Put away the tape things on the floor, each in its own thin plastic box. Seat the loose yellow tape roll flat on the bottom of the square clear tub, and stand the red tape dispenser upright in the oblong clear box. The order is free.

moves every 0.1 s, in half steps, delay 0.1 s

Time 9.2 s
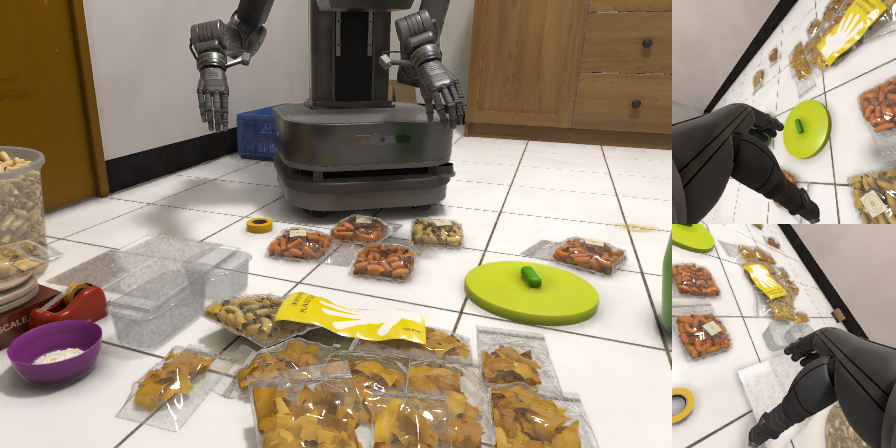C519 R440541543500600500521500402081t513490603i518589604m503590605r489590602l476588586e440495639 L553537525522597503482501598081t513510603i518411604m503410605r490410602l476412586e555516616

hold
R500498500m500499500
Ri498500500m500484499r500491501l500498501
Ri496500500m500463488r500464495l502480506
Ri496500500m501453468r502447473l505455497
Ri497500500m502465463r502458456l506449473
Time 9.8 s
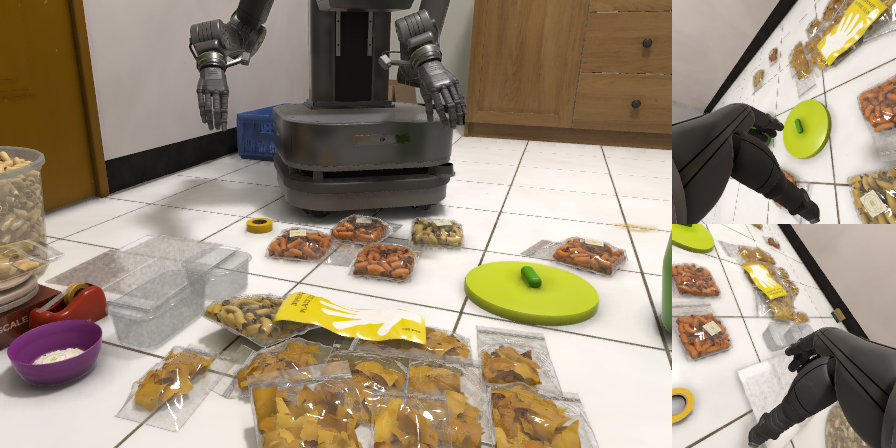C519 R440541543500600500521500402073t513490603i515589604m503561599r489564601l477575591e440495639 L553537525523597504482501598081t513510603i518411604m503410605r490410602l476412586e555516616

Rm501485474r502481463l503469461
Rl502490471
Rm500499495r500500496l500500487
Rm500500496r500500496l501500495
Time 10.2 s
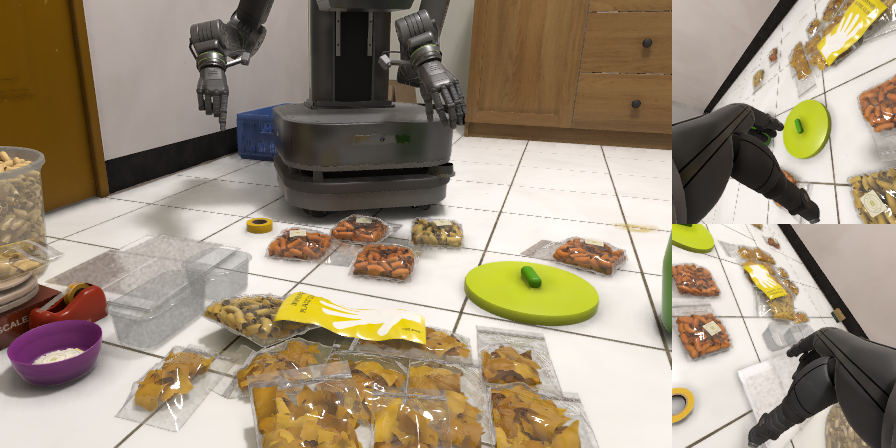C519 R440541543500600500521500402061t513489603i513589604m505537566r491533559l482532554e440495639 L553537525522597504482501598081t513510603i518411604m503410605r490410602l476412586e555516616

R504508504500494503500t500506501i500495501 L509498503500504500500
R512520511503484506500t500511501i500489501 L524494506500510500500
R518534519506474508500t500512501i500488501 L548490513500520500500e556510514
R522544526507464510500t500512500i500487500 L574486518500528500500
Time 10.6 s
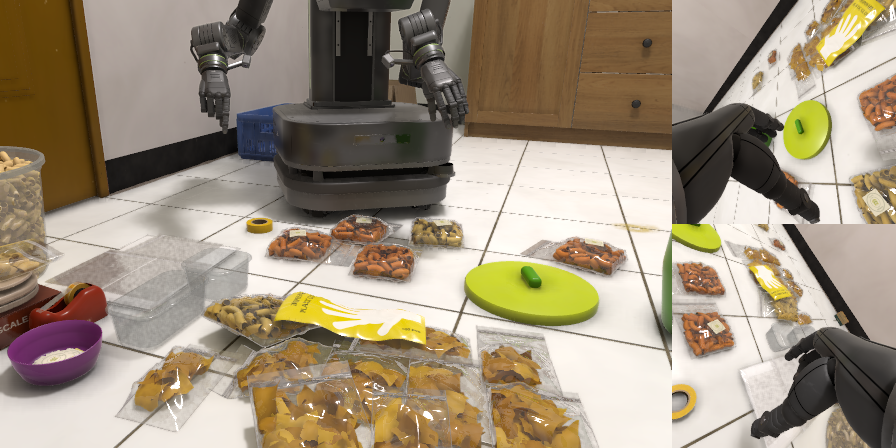C519 R441543544498600501527501404048t513498604i513580605m505537563r491533556l482533550e439495639 L556536525523597503485501599081t513510603i518411604m503410605r490410602l476412586e556516616

R525550529506460511500t500512500i500487500 L593482521500536500500
R525552529507458513500t500505500i500497500 L601480524500540500500e621502526
R528554529507458513500t501514499i501488499m500500498r500500499l500500499 L605478525500544500500e652490525
R526554528507458513500t500501500i500497500m501500500l500501500 L607478524500544500500e658478528
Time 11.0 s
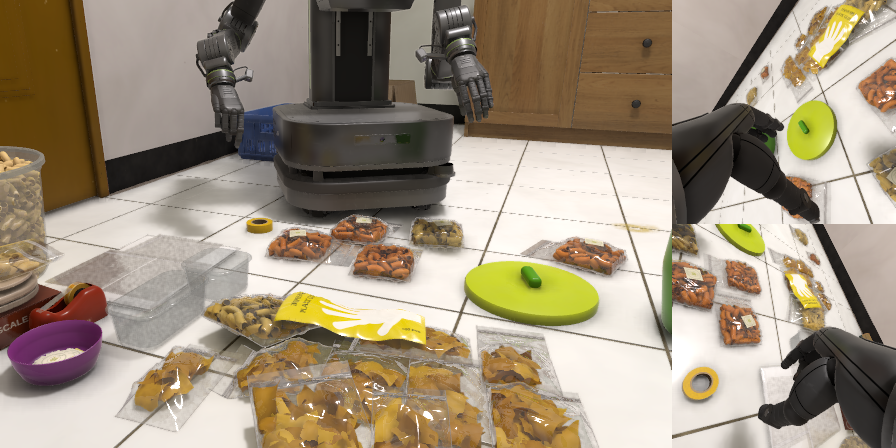C519 R445552549490599504548508413031t513509605i513569605m505537563r491533556l482533550e435492639 L571533529523597498507501600081t513510603i518411604m503410605r490410602l476412586e572518620

R528554529507456513500t500503500i500497500 L607478524500544500500e655462531
R526554530507456513500t500510498i500489498m500500499l500500499 L605478525500542500500e665438535
R523550528509460511500t500501500i500501500m499500500l500499500 L605478525500542500500e678410539
R519542524507468510500 L605478525501542501500e662398538
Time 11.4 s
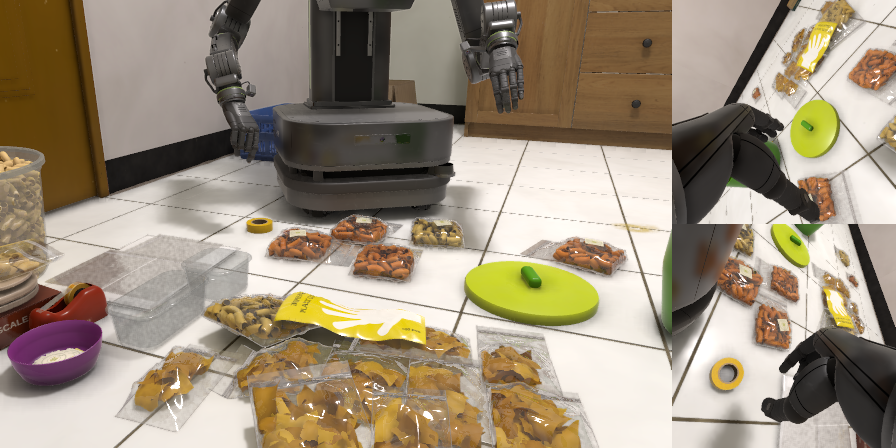C519 R449562554481598505569516429017t513518604i513558604m505537562r492533555l482533549e430491636 L590530533522597491533501594081t513510603i518411604m503410605r490410602l476412586e600512625

R513528515504478507500i499506501m500500501r500500501l500500501 L604478524501542501500e628398536
R507514510 L601478524501540501500e594408534
R503504503 L585480520499534501500
L564486514499526501500
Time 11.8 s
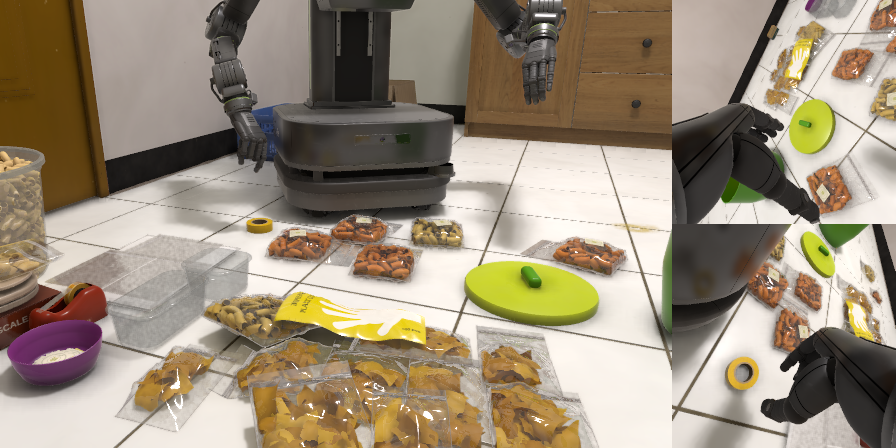C519 R451567557477597505576521439024t513514604i512564605m505537562r492533556l482533550e428491634 L608526537519597487556500583081t513510603i518411604m503410605r490410602l476412586e625495632

L538492509500516500500
hold
hold
hold
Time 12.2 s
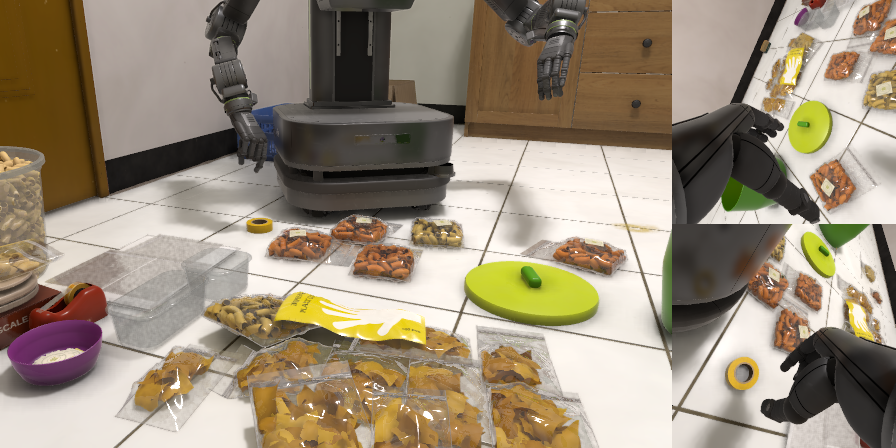C519 R451567557477597505576521439024t513514604i512564605m505537562r492533556l482533550e428491634 L615525538517597485564501577081t513510603i518411604m503410605r490410602l476412586e631487634

hold
R500504500 L500504500
R500516500e500518500 L500516500e500518500
R500534500e500536500 L500534500e500536500
R500552500e500552500 L500550500e500550500
R500564500e503556497 L500562500e497556500
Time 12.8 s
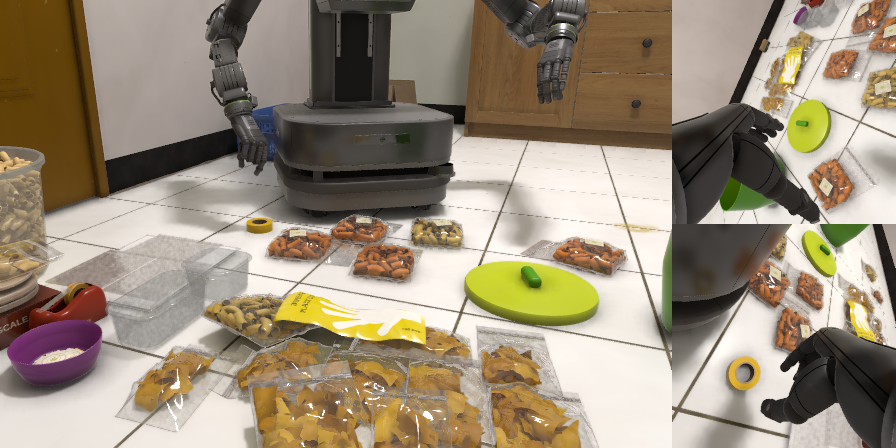C519 R451570557477597505576521439024t513514604i512564605m505537562r492533556l482533550e428494634 L615527538517597485564501577081t513510603i518411604m503410605r490410602l476412586e631490634

R500560500e501554499 L500560500e497554500
R500556500e501552499 L500556500e497552500
R500548500e500548500 L500546500e500548500
R500546500e500548500 L499544501e501548499
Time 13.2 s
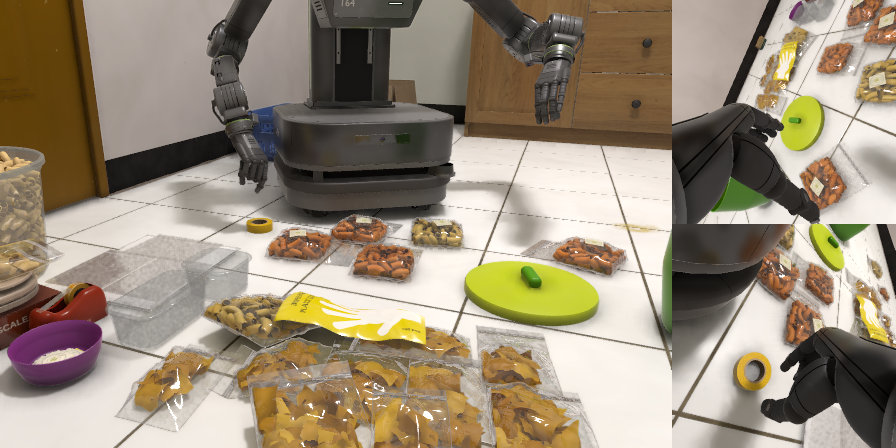C519 R451580557477597505576521439024t513514604i512564605m505537562r492533556l482533550e428503633 L615538538517597485564501577081t513510603i518411604m503410605r490410602l476412586e630499634

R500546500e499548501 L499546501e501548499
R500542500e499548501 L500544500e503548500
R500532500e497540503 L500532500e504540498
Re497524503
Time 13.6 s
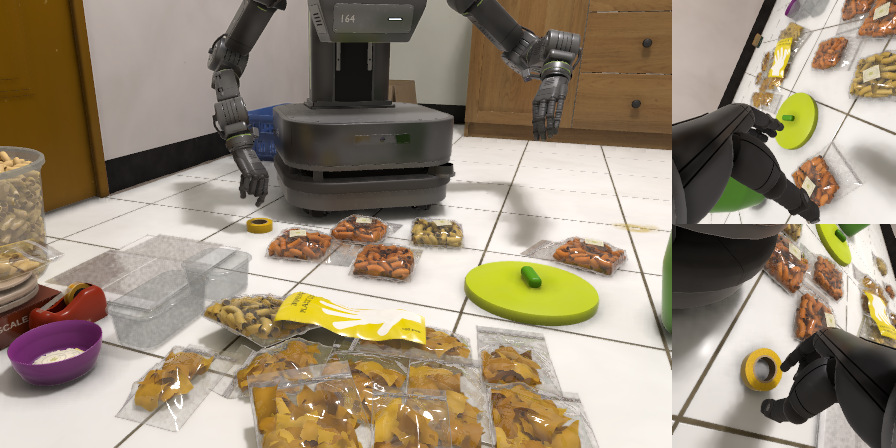C519 R451588557477597505576521439024t513514604i512564605m505537562r492533556l482533550e428512633 L615546538517597485564501577081t513510603i518411604m503410605r490410602l476412586e630508634

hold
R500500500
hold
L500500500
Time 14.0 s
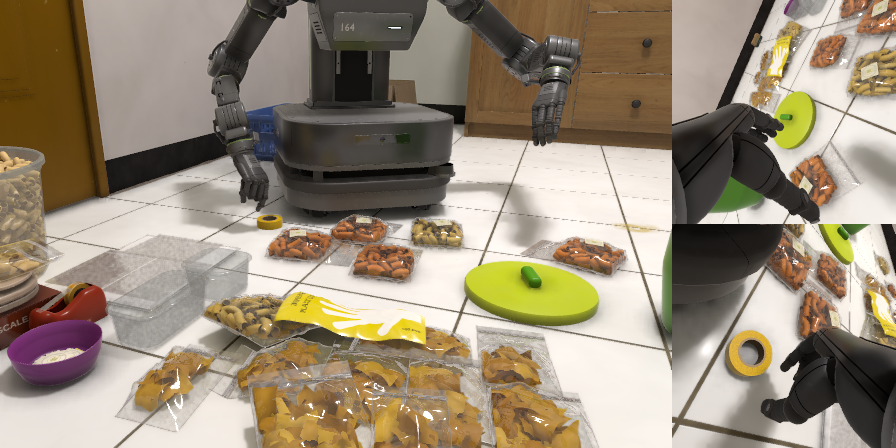C519 R451590557477597505576521439024t513514604i512564605m505537562r492533556l482533550e428515634 L615548538517597485564501577081t513510603i518411604m503410605r490410602l476412586e631511634

hold
R503500506500496500500t500506500i500495500
R512500514500488500500
R521500525500478500500i500495500
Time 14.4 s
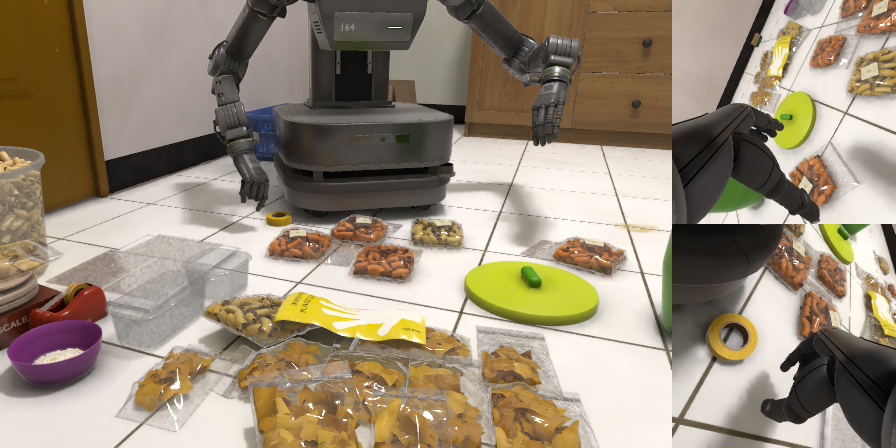C519 R451590557477597505576521439022t513515604i512563605m505537562r492533556l482533550e428515634 L615548538517597485564501577081t513510603i518411604m503410605r490410602l476412586e631511634

R529502536500468500500t500504499i501495499r500500499
R532508539500464500500t501516496i502484496m500500498r500500498l501500498
R529522536501462499500t500501500i500498500m501500500r500501500l501500500
R521536525501466499500t500510498i501490498m500500499r500501499l500500499e484500479
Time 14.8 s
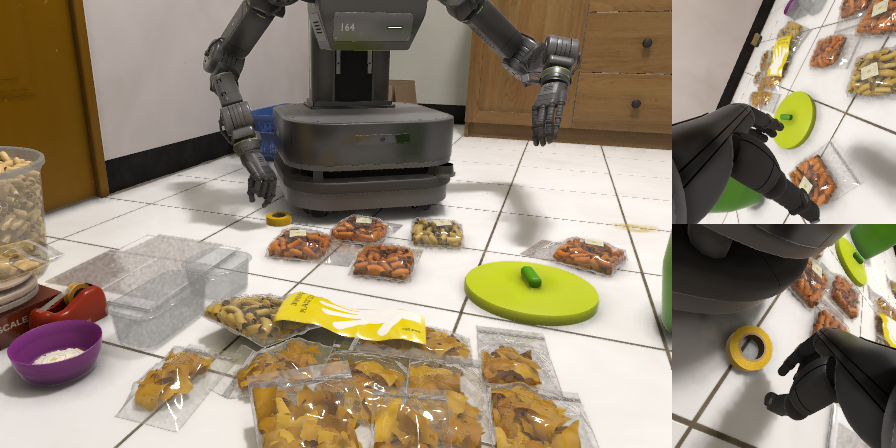C519 R456591562476597501585521452009t513524603i513554604m505537562r492533555l482533550e425512634 L615548538517597485564501577081t513510603i518411604m503410605r490410602l476412586e631511634

R512546514501474499500t499493502i499507502m500500501r500500501l500500501
R506548505
R501542501499494499500
R499532501500498500500
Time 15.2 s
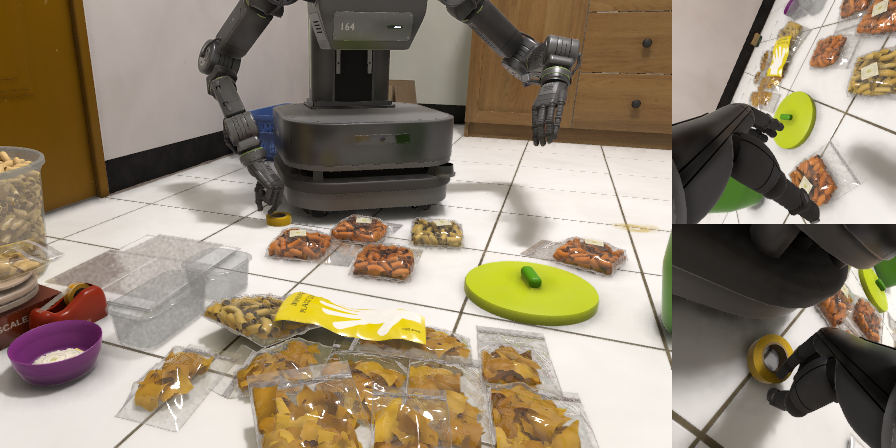C519 R459598565477597497592521467008t513524604i513552604m505537562r492534555l482533550e423513630 L615548538517597485564501577081t513510603i518411604m503410605r490410602l476412586e631511634

Ri499509503
Ri498516505
R494518503i496523507
Ri496527507
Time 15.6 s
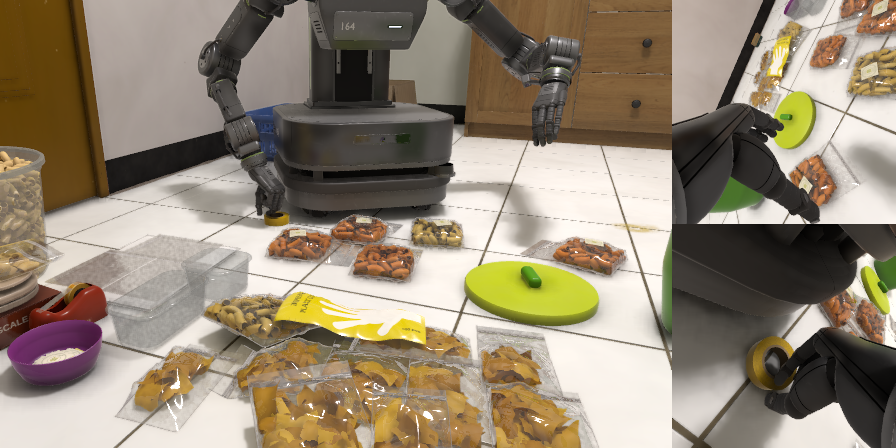C519 R459599565478597496593520468005t512521605i515541599m505537562r492533556l482533550e423514629 L615548538517597485564501577081t513510603i518411604m503410605r490410602l476412586e631511634

Ri496531507
R490516502t500499500i495536507
R479514499i495539506
R467508497i495541505
R460500493i495541503
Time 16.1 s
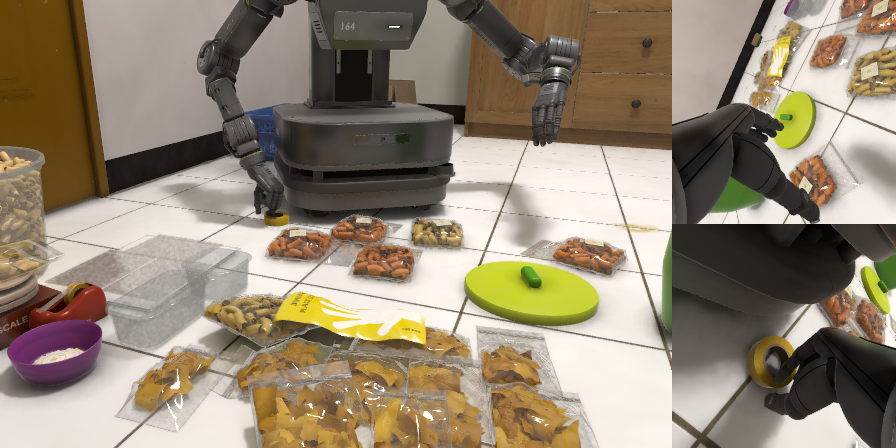C519 R458599565478597497593520468008t512520605i515546602m505537562r492533556l482533550e422513629 L615548538517597485564501577081t513510603i518411604m503410605r490410602l476412586e631511634

R466494492i496539501
R477488495i496534499
R490486496i497526498
R496490499i499512498
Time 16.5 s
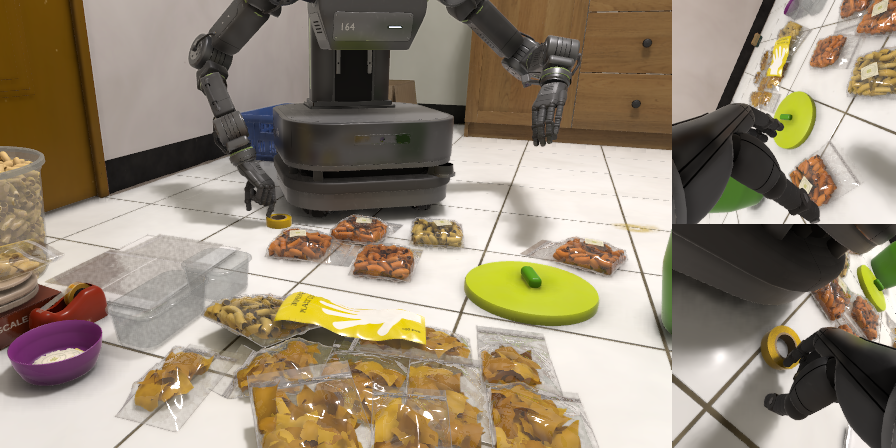C519 R453596564478597497593520469026t512520605i510581605m505537562r492533556l482533550e418509628 L615548538517597485564501577081t513510603i518411604m503410605r490410602l476412586e631511634

R499492499i501484502
Ri502475502
Ri502478501
Ri501488500
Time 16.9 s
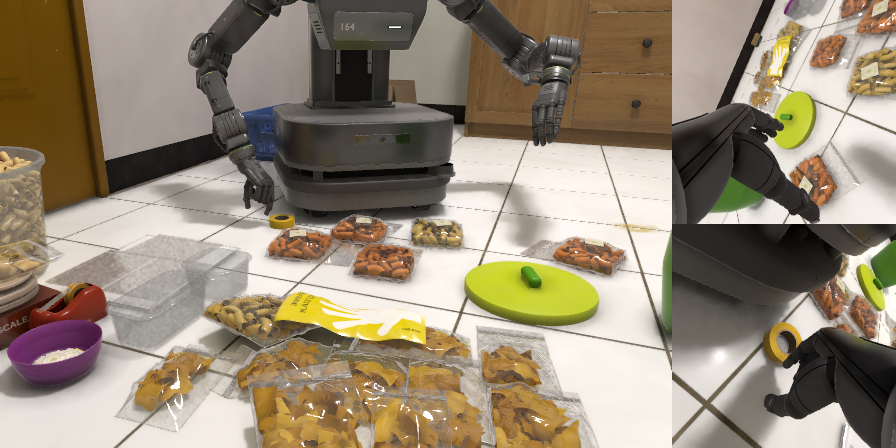C519 R453595564477597497593521468018t512520605i512564606m505537562r492533556l482533550e417508629 L615548538517597485564501577081t513510603i518411604m503410605r490410602l476412586e631511634

Ri501495500
R506500500500498500500i501496499
R514498497500494500500t500501500
R530498495500490500500i500499500
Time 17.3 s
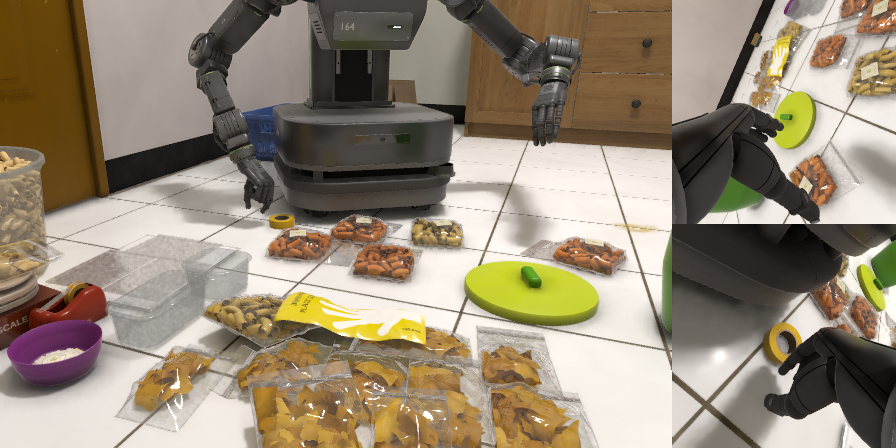C519 R454595564477597496593521469014t512520605i513558605m505537562r492533556l482533550e417509628 L615548538517597485564501577081t513510603i518411604m503410605r490410602l476412586e631511634

R545496490500486500500e514524488
R548498490500484500500e515528487
R541498492500486500500
R527498495500490500500
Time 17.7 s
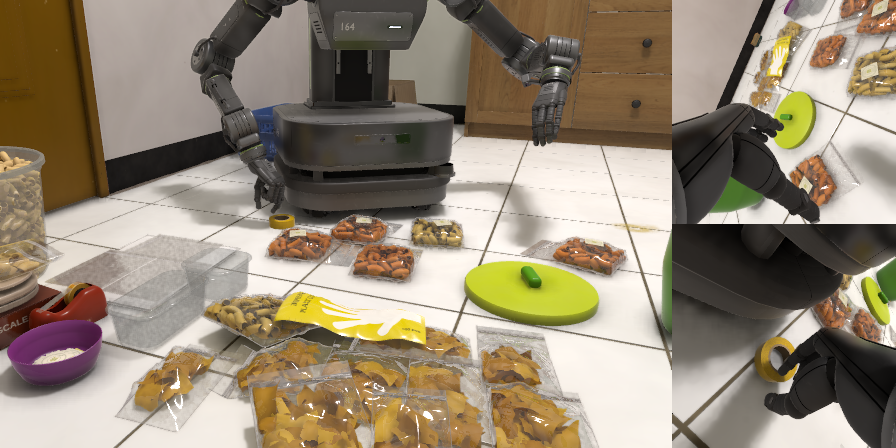C519 R460594562477597495595521477014t512521605i513558606m505537562r492533556l482533550e419512627 L615548538517597485564501577081t513510603i518411604m503410605r490410602l476412586e631511634

R514498497
hold
hold
hold
R500510500
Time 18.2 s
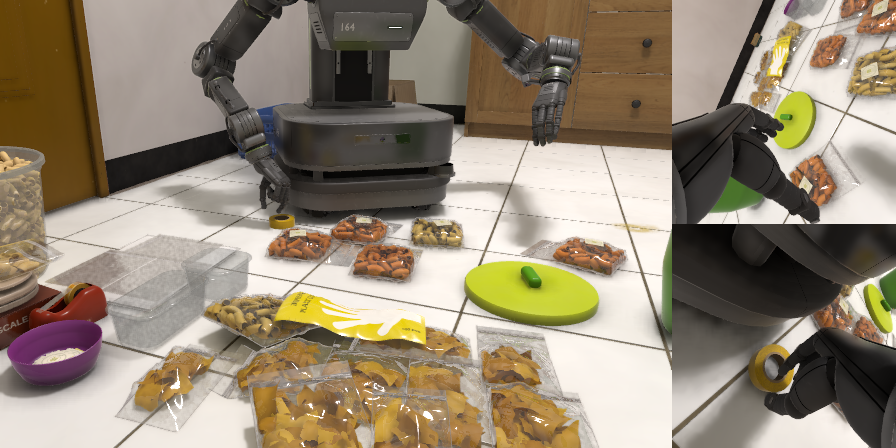C519 R463594562477597494596521480014t512521605i513558606m505537562r492533556l482533550e420514625 L615548538517597485564501577081t513510603i518411604m503410605r490410602l476412586e631511634

R501518501
R501528501
R501532501
R501530499
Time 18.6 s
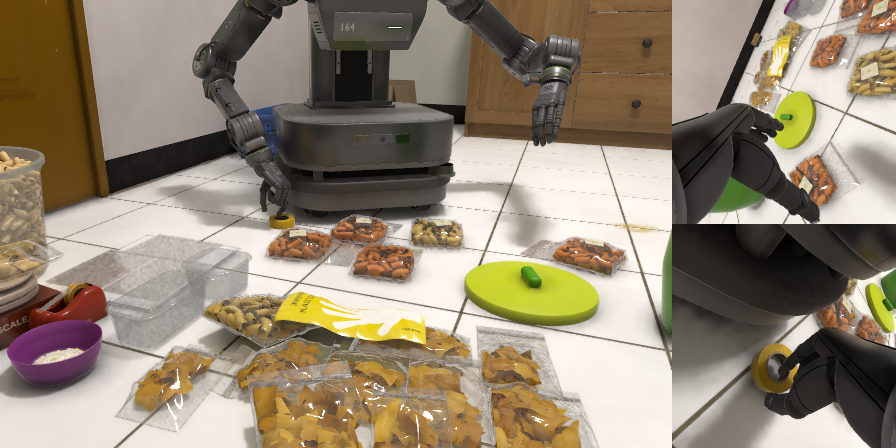C519 R463597562477597494596521480014t512521605i513558606m505537562r492533556l482533550e421515625 L615548538517597485564501577081t513510603i518411604m503410605r490410602l476412586e631511634

R501524499
R500516500
hold
R500502500
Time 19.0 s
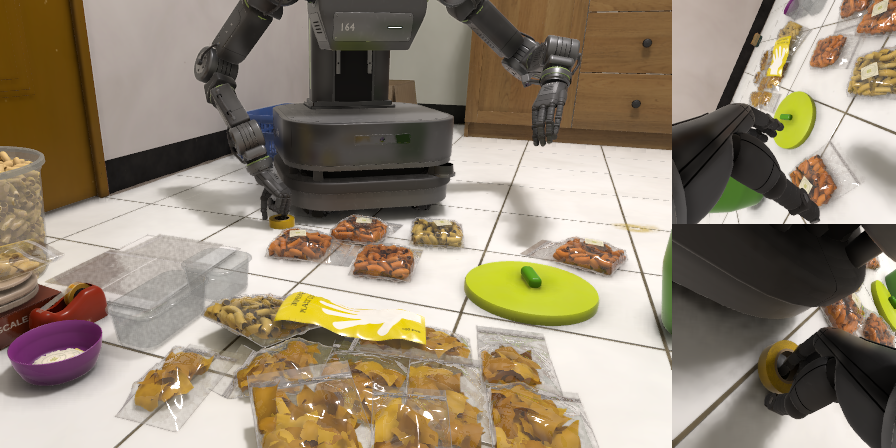C519 R463601562477597494596521480014t512521605i513558606m505537562r492533556l482533550e422517624 L615548538517597485564501577081t513510603i518411604m503410605r490410602l476412586e631511634

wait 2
Rt500505500i500494500
hold
Rt500505500i500494500
Rt500505500i501494500
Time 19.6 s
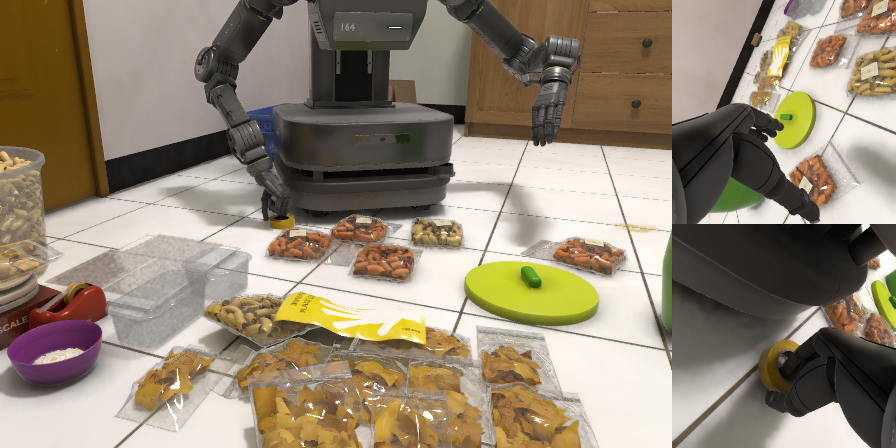C519 R463602562477597494596521480008t512524605i513554606m505537562r492533556l482533550e422517624 L615548538517597485564501577081t513510603i518411604m503410605r490410602l476412586e631511634

Rt500505500i501494500
Rt500503500i500496500
Rt501506498i501493498r500500499l500500499
Rt501512496i502488495m500500498r500500498l500500498
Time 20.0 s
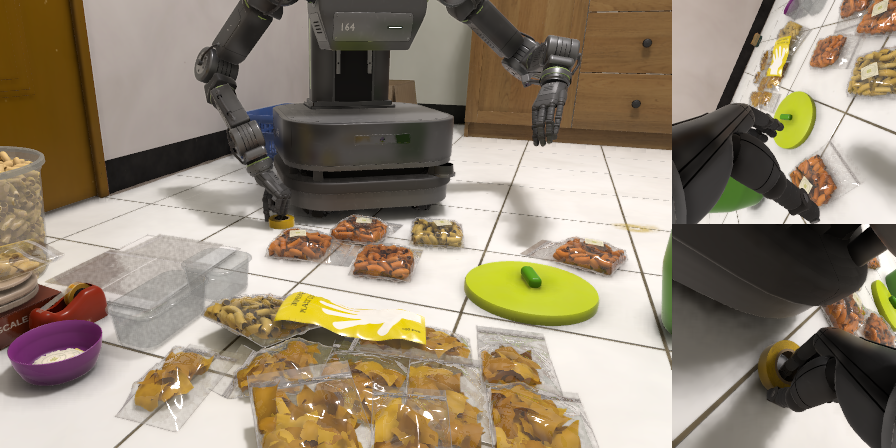C519 R463602562477597494596521480004t512527605i513550606m505537562r492533556l482533550e422517624 L615548538517597485564501577081t513510603i518411604m503410605r490410602l476412586e631511634

Rt502516494i503484493m500500497r500500497l501500498
Ri503486494l501500498
Rt502517494i503485494m500500497r500500498l501500498
Rr500500498
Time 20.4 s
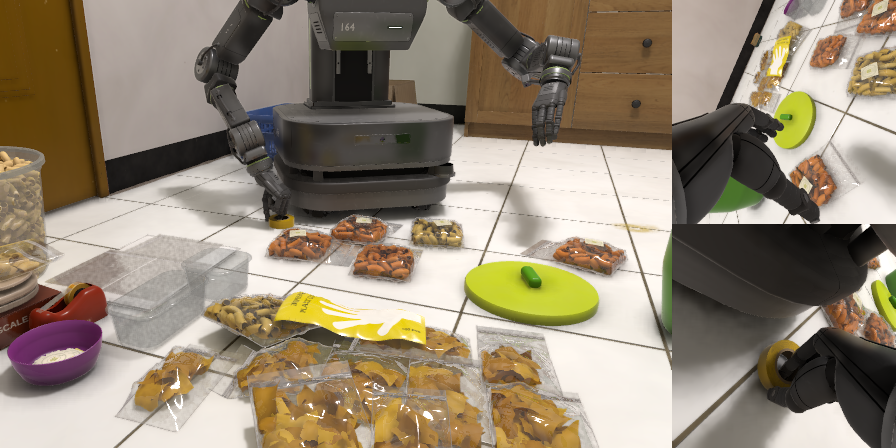C519 R463602562477597494596521480002t513528605i514548605m505537560r492533553l483533548e422517624 L615548538517597485564501577081t513510603i518411604m503410605r490410602l476412586e631511634

Rm500500497r500500498l500500498
hold
Rm500500497r500500498l500500498
hold
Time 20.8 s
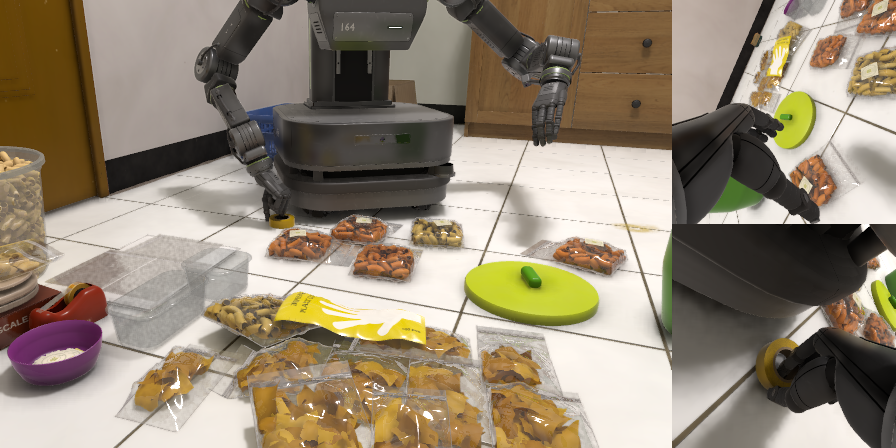C519 R463602562477597494596521480002t513528605i516548606m505537556r492533551l482533546e422517624 L615548538517597485564501577081t513510603i518411604m503410605r490410602l476412586e631511634

R499492499
R494476495t502517494m500501498r500501498l500501499
R487450490
R480422484e469464504
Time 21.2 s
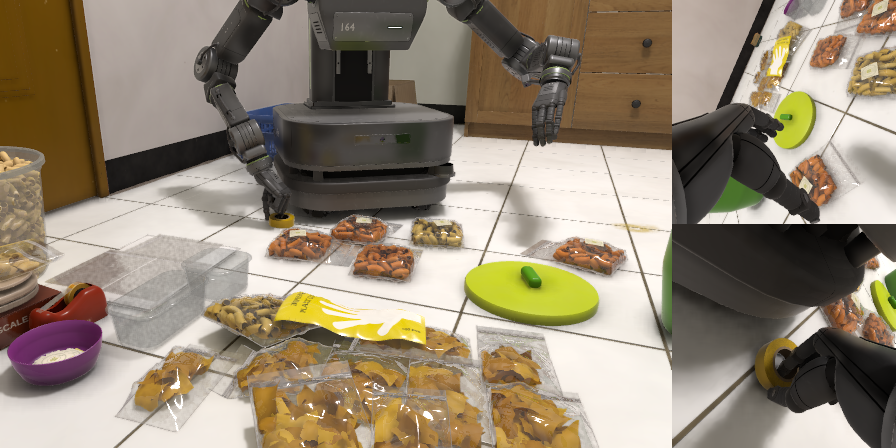C519 R463600562477597494596521480002t513529604i516549606m505537554r492533549l482533544e421516624 L615548538517597485564501577081t513510603i518411604m503410605r490410602l476412586e631511634

R474402472500504500500t504515495i500484494r500501499l500501499e463460501
R470392456501510499500e466466492
R470402433500520500500e474486475
R472422407500528500500e486510454
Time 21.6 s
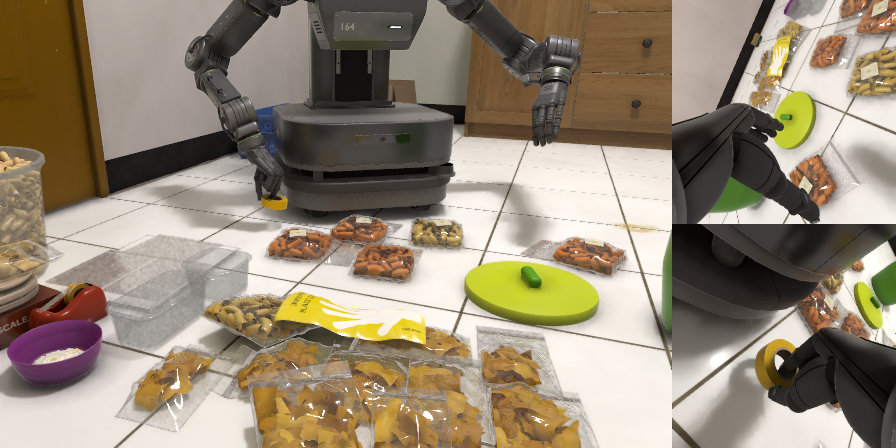C519 R459585557477597494595521477002t513529604i514549606m505538553r492535548l482535543e415510624 L615548538517597485564501577081t513510603i518411604m503410605r490410602l476412586e631511634

R477450385500534500500r499501499e499536434
R481474372500538500500
R482490368500538500500
R483496366499538499500
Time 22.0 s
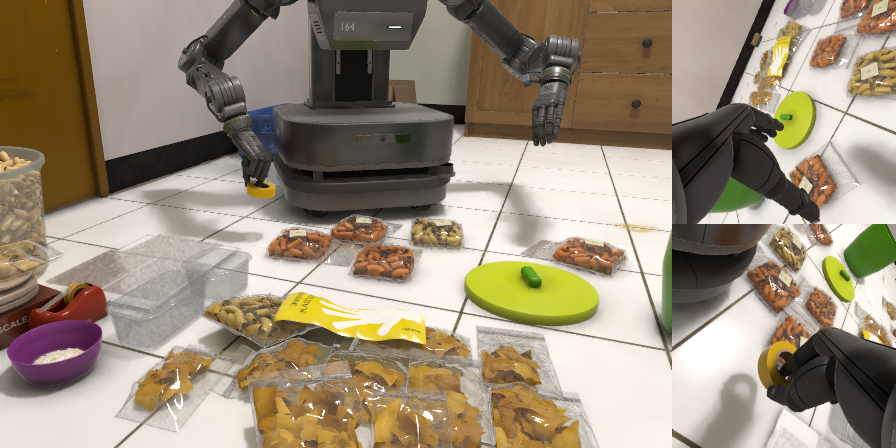C519 R454574539477597499589521460002t514529604i513549606m505538553r491535547l482535543e414514613 L615548538517597485564501577081t513510603i518411604m503410605r490410602l476412586e631511634

R485498365497538500500
R486498366497538500500
R488500365499538501500
R486500366500538500500e528514389
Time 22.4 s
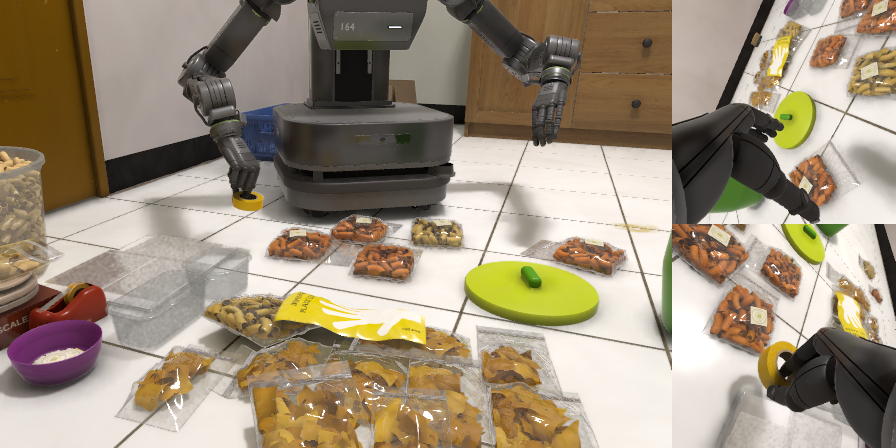C519 R451574516477597505578521441002t514529604i513549606m505538553r491536547l482535543e419522595 L615548538517597485564501577081t513510603i518411604m503410605r490410602l476412586e631511634

R485500365499538501500
R483498366497538500500
R485504370497538500500
R488514379497536500500
